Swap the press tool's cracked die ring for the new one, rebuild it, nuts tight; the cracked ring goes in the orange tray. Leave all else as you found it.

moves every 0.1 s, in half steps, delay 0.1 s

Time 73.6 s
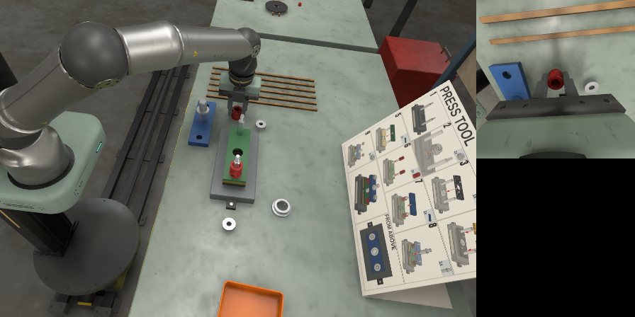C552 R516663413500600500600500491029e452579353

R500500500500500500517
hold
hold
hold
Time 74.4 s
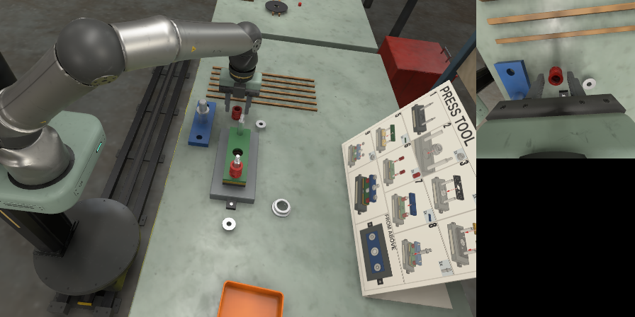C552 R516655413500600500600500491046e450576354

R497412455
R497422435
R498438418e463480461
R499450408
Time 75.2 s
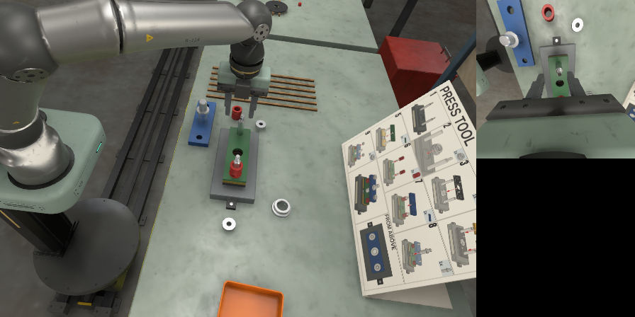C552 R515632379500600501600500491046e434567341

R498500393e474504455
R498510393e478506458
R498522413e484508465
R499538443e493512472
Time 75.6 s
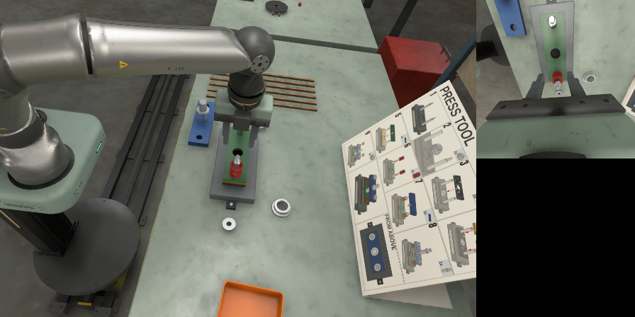C552 R514633356500600501600500491046e428567332

R499554470
R500566488
R501558497
R501534502
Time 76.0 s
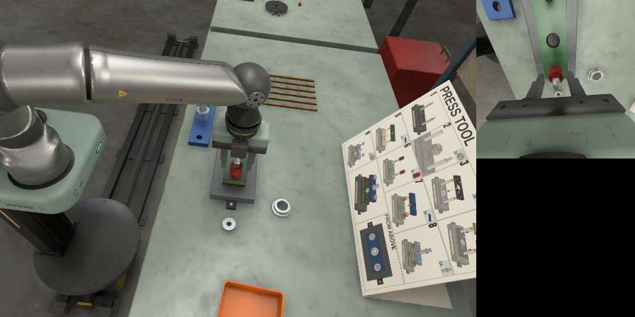C552 R514645350500600500600500492046e428570326

R498512501
hold
R500500500
R500500500500500500460
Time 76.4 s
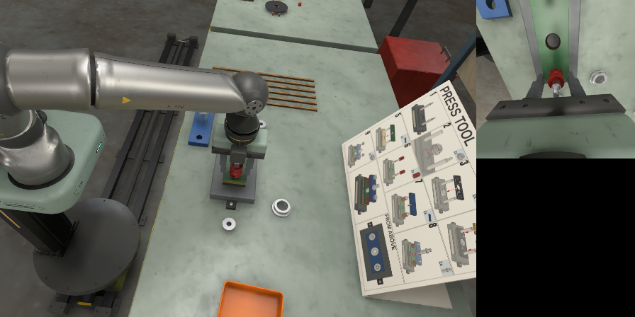C552 R514648350500600500600500491046e429571326

R500500500500500500460
R500500500500500500465
hold
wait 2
R500478500
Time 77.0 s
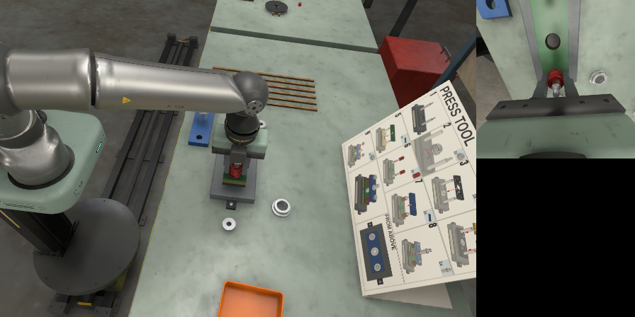C552 R514648350500600500600500491029e429571326

R500456500
R500440500
R500434500
R498426501e490488511
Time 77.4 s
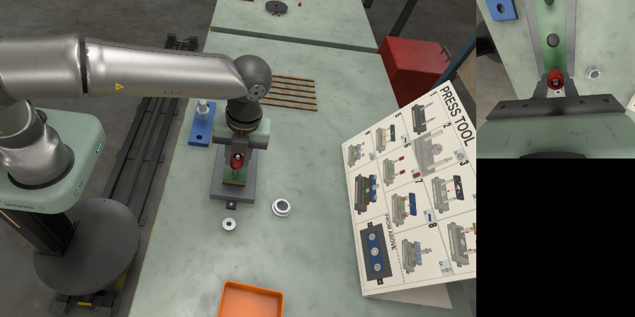C552 R514638350500600500600500491029e427569328

R493428504
R479458512
R463494524
R449532532
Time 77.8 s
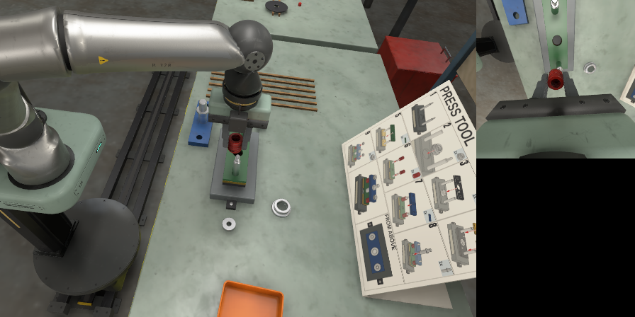C552 R511627352500600500600500491029e424565330

R441560534
R442576536e467484503
R446582534e479490500
R448586530e487494501
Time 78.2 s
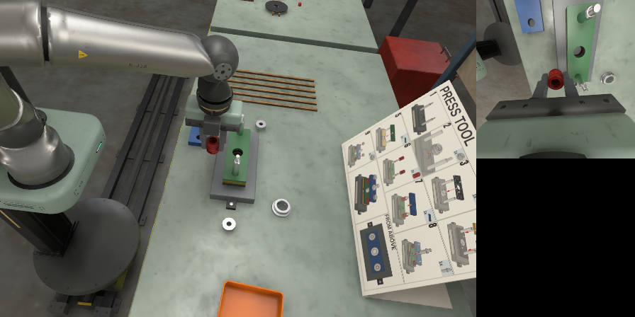C552 R499640360500600500600500492029e416561332

R452586528e495498503
R461578525e505502501
R472566519
R484544509
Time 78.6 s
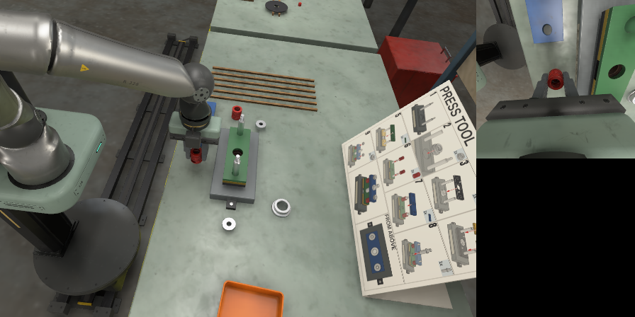C552 R489659366500600500600500491029e414560333

R497522502
R500508500
hold
R500500500
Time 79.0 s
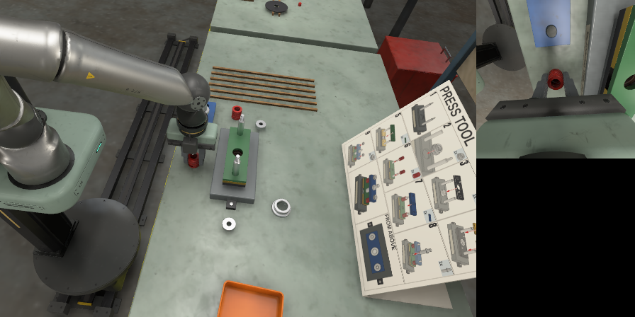C552 R488663367500600500600500491029e416561332

hold
R500500500500500500517
hold
hold
hold
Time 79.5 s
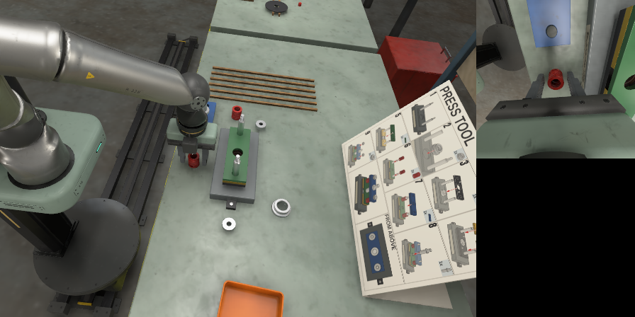C552 R488663367500600500600500491046e416561332

R500496500
R500480500
R503458501
R511436498
R522422499500500500527
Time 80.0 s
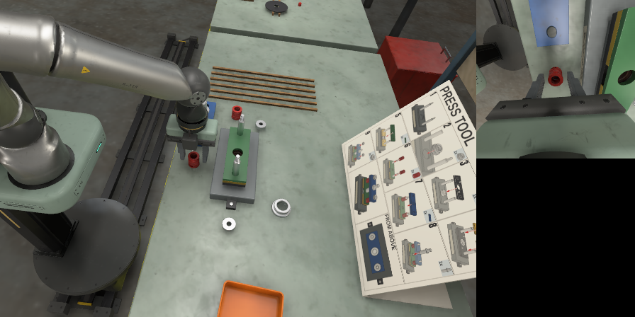C552 R488659367500600500600500491046e414559333

R547428501
R573444502e550524490
R588470500e574540484
R591492498
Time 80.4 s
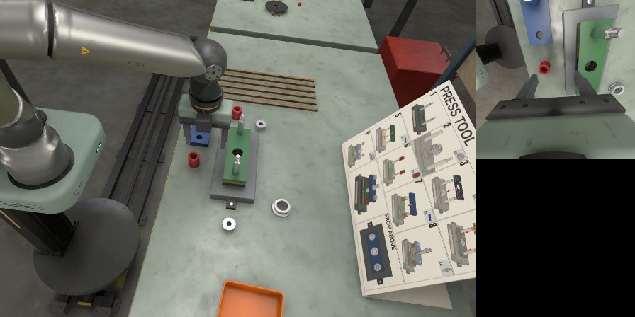C552 R501642367500600500600500492073e421563333

R577520501
R554544501
R528560500
R511562498
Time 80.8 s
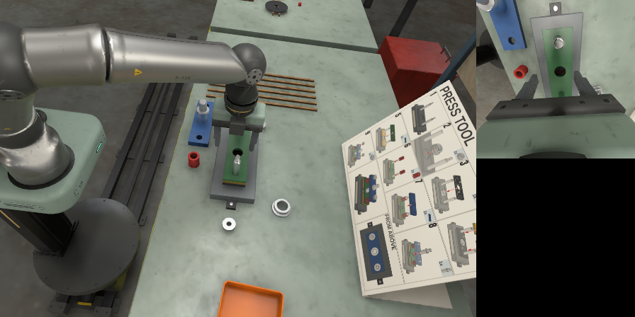C552 R514646367500600501600500491073e432570333

R502544499
R501520502
R498508501
hold
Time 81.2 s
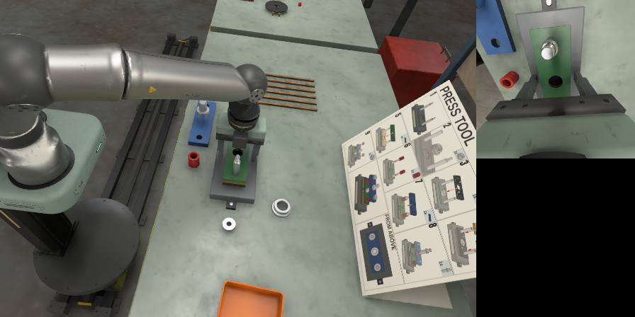C552 R516656367500600500600500491073e436572332

hold
R500498500500500500460
R500500500500500500460
R500500500500500500460
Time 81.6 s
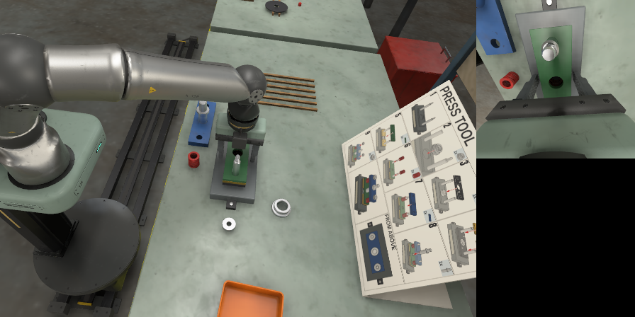C552 R516656366500600500600500491056e436572332

R500500500500500500490
R500500500500500500490
R500500500500500500490
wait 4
R500484500
R500466500
R500440500e486488504
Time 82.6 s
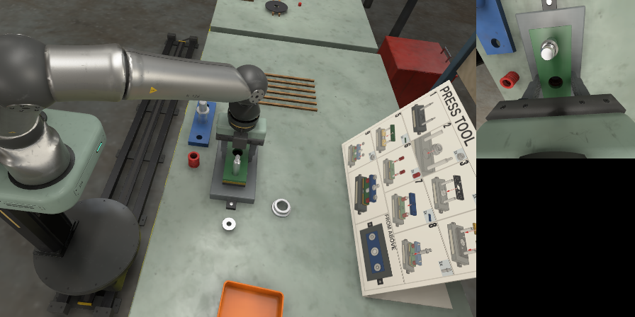C552 R516655366500600500600501491056e436572332

R500424500
R500422500
R498414501
R500412500
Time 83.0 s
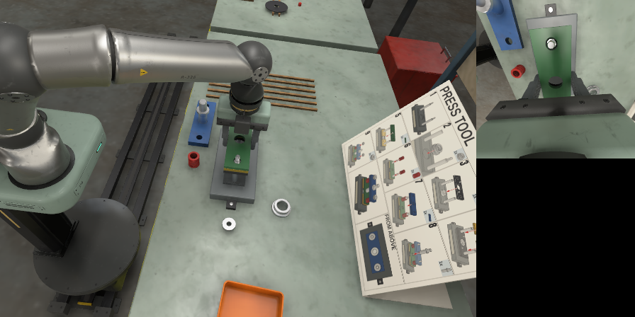C552 R516642366500600500600500491056e433570333

R497416499
R491434492
R483448482
R469472467e464486486
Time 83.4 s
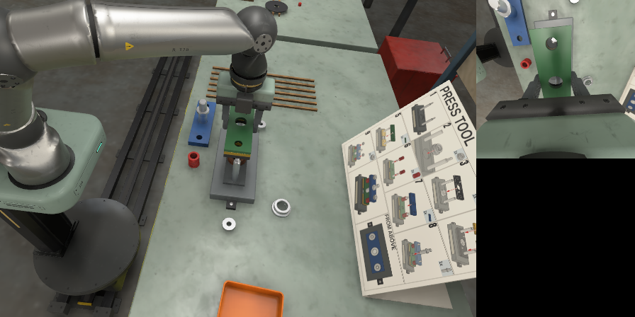C552 R514626365500600500600500492056e428565336

R458498455e452482477
R447522445e441480479
R441538442
R441548442
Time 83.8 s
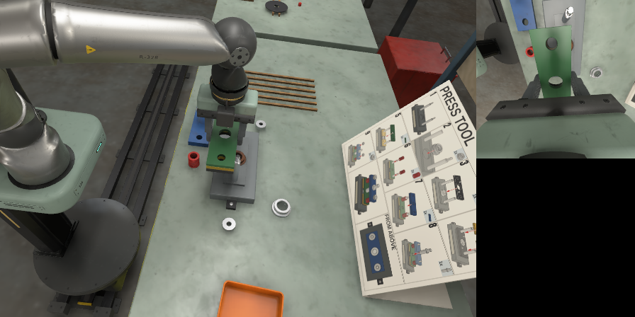C552 R503632353500600501600500492056e416561331

R444554444
R449560449
R451562452
R456564456
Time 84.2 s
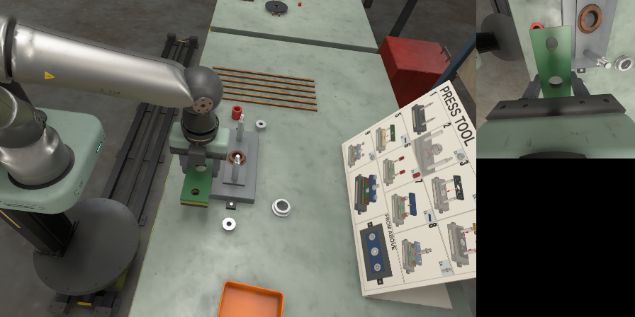C552 R492647342500600500600500492056e406560327

R462566462e487512473
R472558472e498516473
R484546484e506512483
R494526497
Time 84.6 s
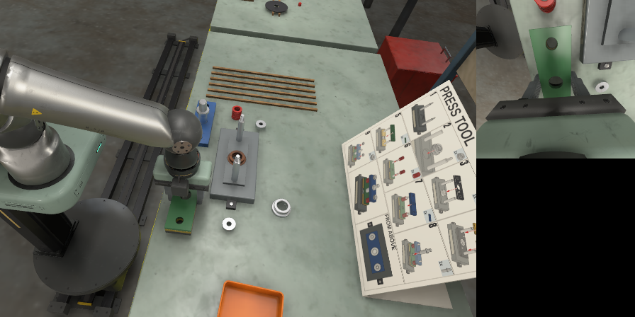C552 R486661336500600500600500491056e405562323

R497510499
R500498500
R500492500
hold
hold
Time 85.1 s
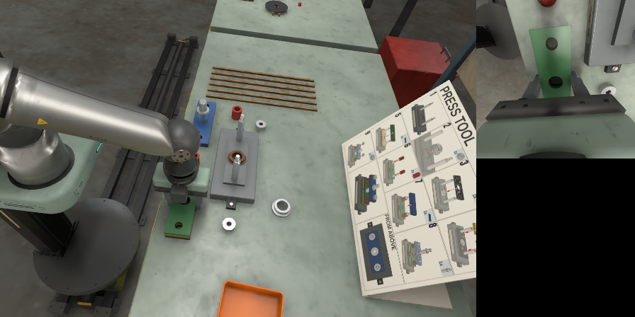C552 R485665335500600500600500491056e406564321

R500502500500500500517
hold
hold
R498500501
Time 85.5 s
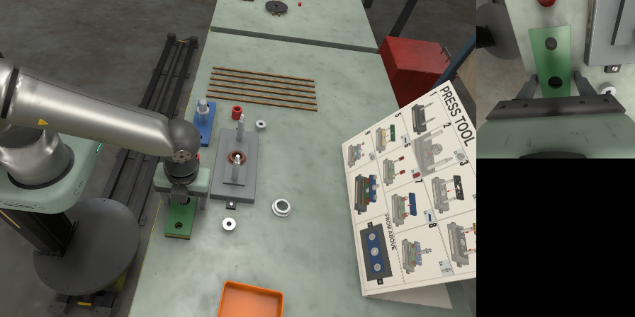C552 R486665335500600500600500491073e407564321

R498488501
R500466500
R505440504
R512418512
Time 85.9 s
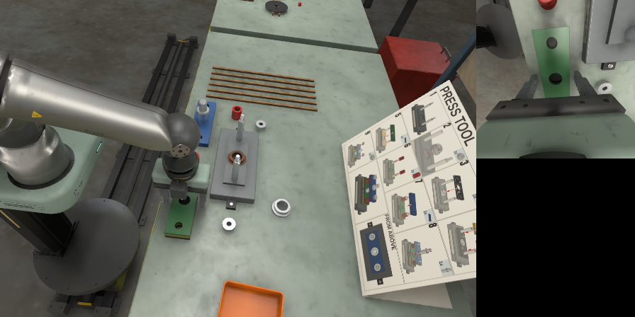C552 R486660335500600500600500491073e405562322

R521408525500500500483
R532410535
R544420544
R553432555e544508512
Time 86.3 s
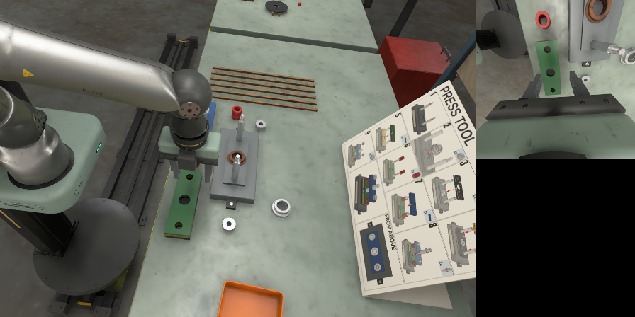C552 R491640341500600500600500491056e404558329

R561448562
R567468567
R568498569
R563532565
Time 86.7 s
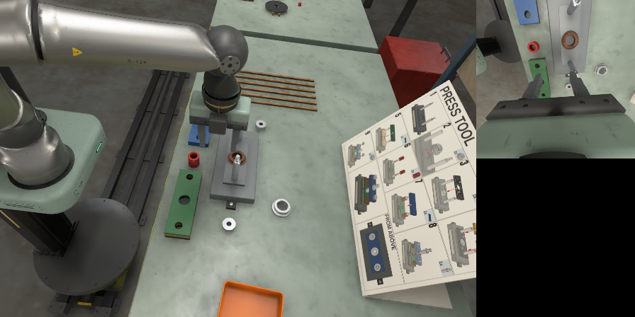C552 R505630355500600500600500491056e416561332

R552562553
R536584537
R519588521e541532490
R509582511e529528486
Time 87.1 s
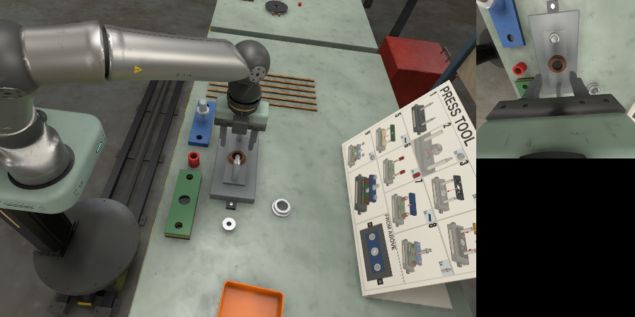C552 R515645366500600500600500491056e431568333

R504560502
R500532500
R500512500
R500504500
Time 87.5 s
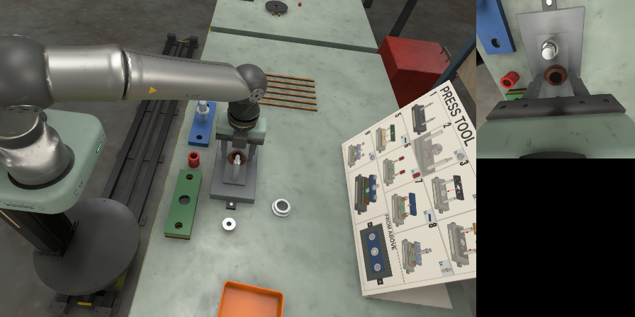C552 R516656366500600500600500491056e436573331

hold
R500498500500500500460
R500500500500500500460
R500500500500500500460
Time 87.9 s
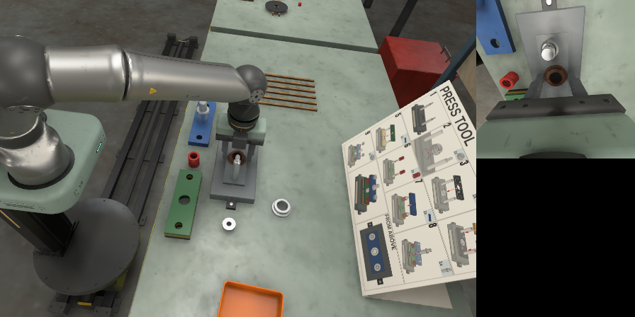C552 R516656366500600500600500491039e436573331

R500500500500500500490
R500500500500500500490
R500500500500500500490
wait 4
R500476500
R499448498
R497420499
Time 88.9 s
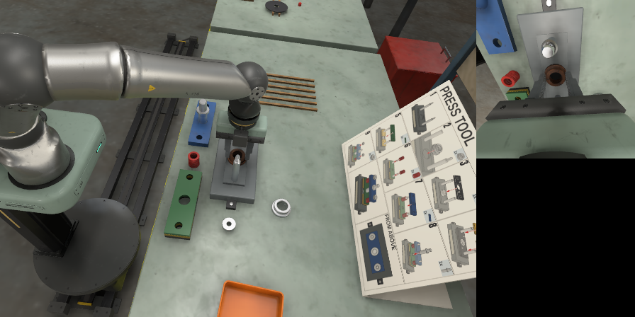C552 R516651366500600500600500491039e434571332

R501402497
R502396483e482482508
R503406461e483490498
R504430431e486496487
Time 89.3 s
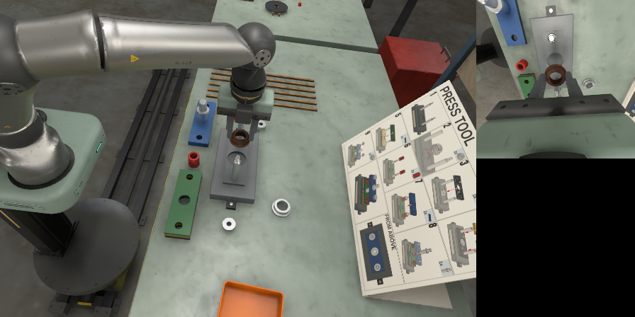C552 R516632364500600500600500491039e431567334

R506452411e487504478
R507476396
R505496393
R505508393
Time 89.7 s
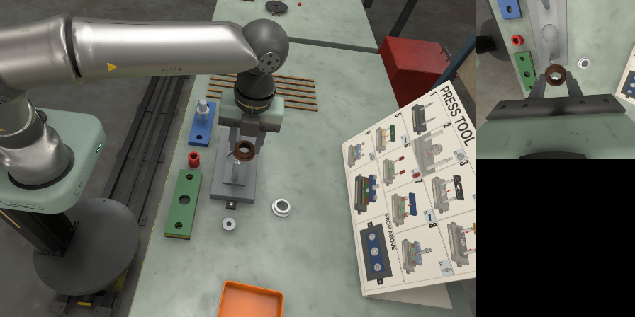C552 R517623344500600501600500491039e428568330

R508516394
R508522394
R507526396e506532459
R505530398e508536458
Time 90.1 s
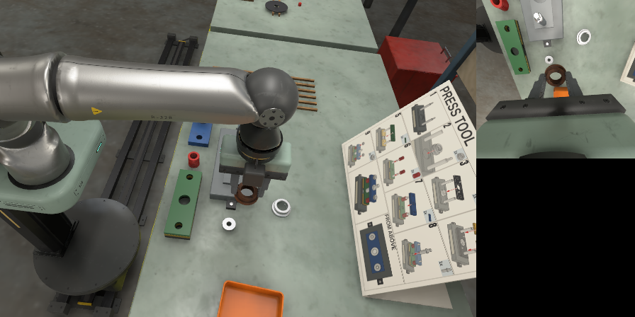C552 R518628317500600501600500491039e428575320

R505534398e510538462
R506538399
R507540401
R505542402
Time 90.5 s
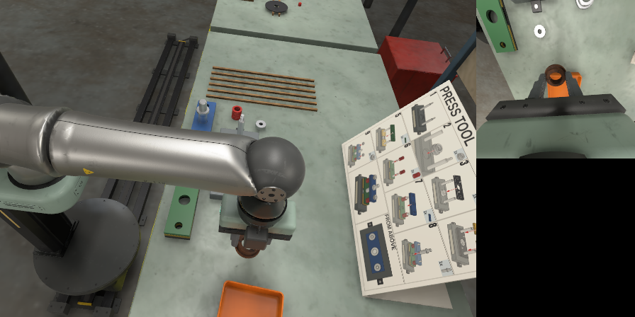C552 R519635297500600501600500491039e430581314

R505544402
R506546404
R506548411
R505544430
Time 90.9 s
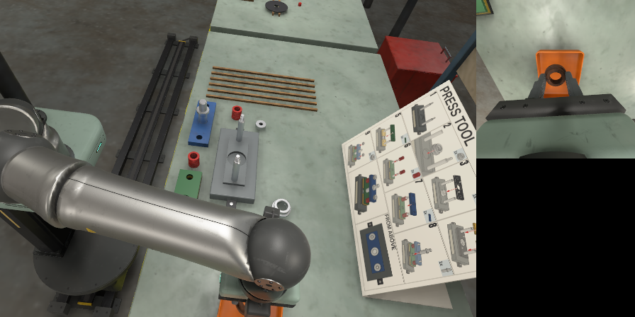C552 R521645276500600501600500491039e435593308

R504536451
R502520476
hold
hold
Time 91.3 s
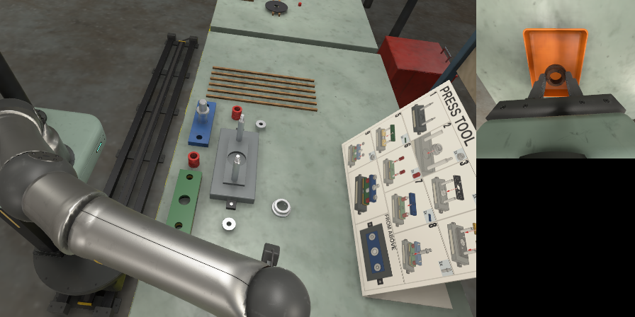C552 R521651267500600500600500491039e440601306

hold
hold
R500514500
R500532500
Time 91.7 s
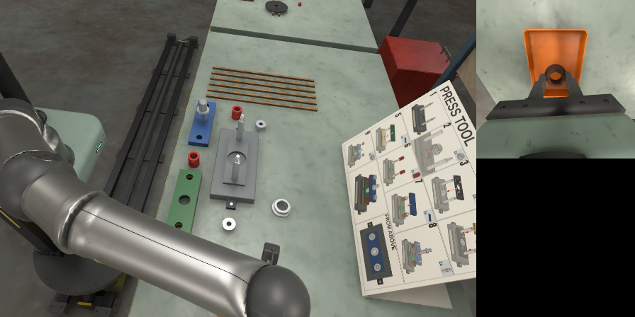C552 R521652267500600500600500491039e440601306

R500540500e491512484
R498536501
R500530500
R500520500500500500511
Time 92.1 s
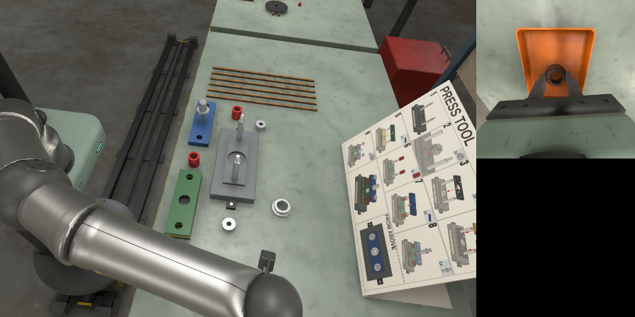C552 R521660267500600500600500491039e438603303

R500510500
hold
hold
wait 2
R500478500
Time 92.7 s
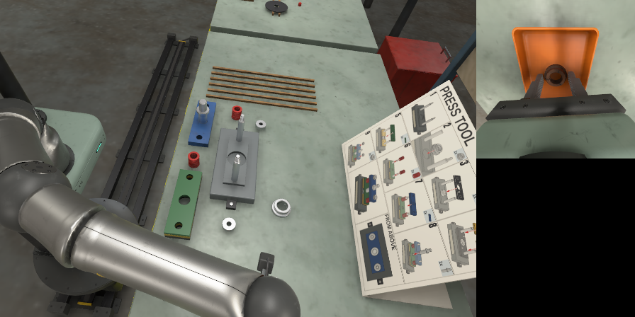C552 R521662267500600500600500491050e438604302

R501456502
R505434516
R511426535500500500506
R519436561
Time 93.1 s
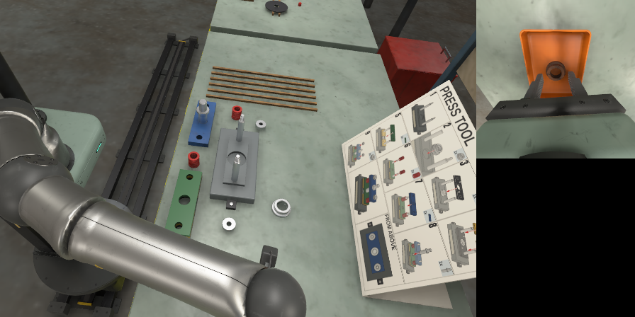C552 R521653268500600500600500491050e439601305

R525456578
R529476590
R531492593e509484523
R531502593
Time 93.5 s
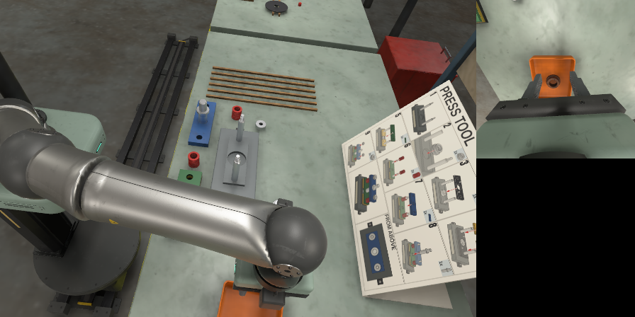C552 R527643284500600500600500491056e441594312

R529510594
R529514594
R531520593
R530524591
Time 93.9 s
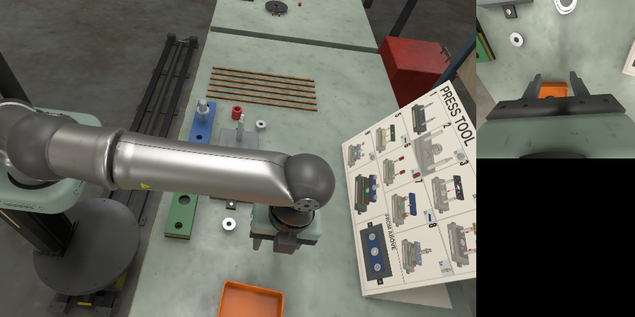C552 R533644305500600500600500491056e444591317

R528526592
R528532588e526512524
R528536583
R521534564
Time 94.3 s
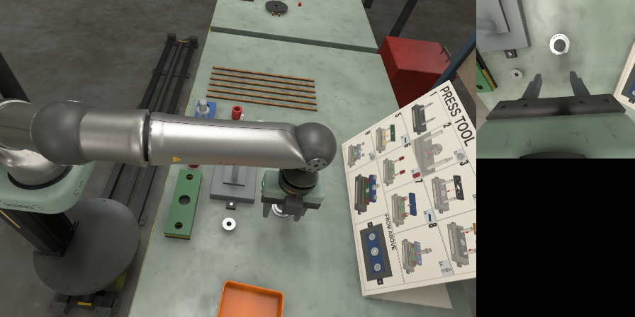C552 R541652327500600500600500491056e451593325

R514526543
R507516519
hold
hold
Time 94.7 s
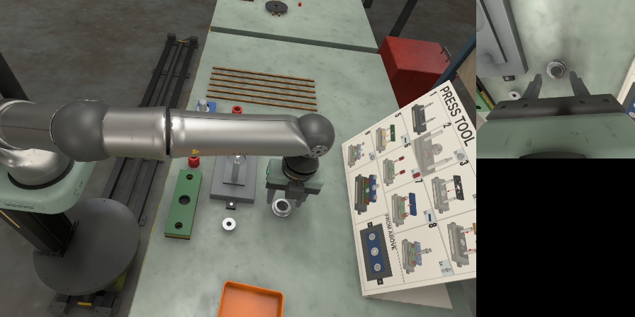C552 R543656335500600500600500491056e453594327

hold
R501518502
R503534501
R503532501
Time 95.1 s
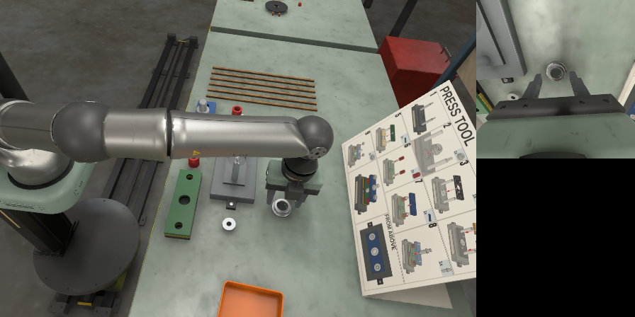C552 R543659336500600500600500491056e453594327

R500518500
R500510500
hold
hold
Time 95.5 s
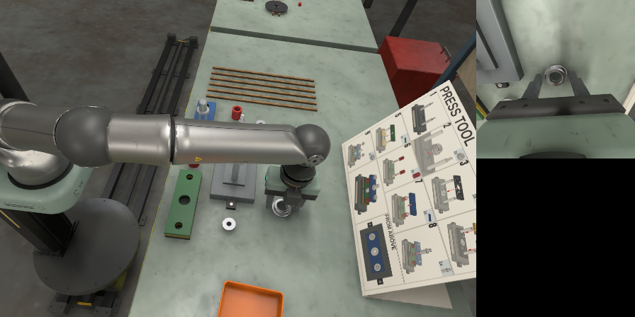C552 R544663336500600500600500491056e454596326

R500498500500500500460
R500500500500500500460
R500500500500500500460
R500500500500500500490
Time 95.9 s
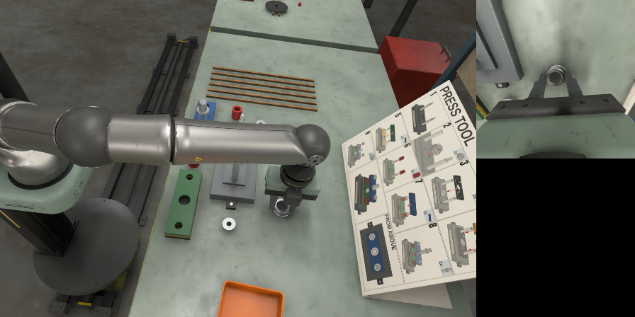C552 R544663336500600500600500491039e454596326

R500500500500500500490
R500500500500500500490
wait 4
R498476504
R492450509
R479426524
R466416536e470452508
